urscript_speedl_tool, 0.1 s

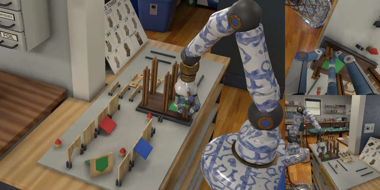R 204 929 1259, -1 100 1, -91 -1 42, 10, tips 0 -29 146, 5 1 147, -5 1 147. Base. Camera 991, 2 57 82, 100 -4 0

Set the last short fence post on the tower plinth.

speedl(in_tool([0.000, 0.000, 0.000, 0.00, 0.00, 0.00]), a=5)
rq_move(215)
set_thumb([0.000, 0.000, 0.000])
set_index([0.000, 0.000, 0.000])
set_middle([0.000, 0.000, 0.000])
set_base([0.000, 0.000, 0.00])
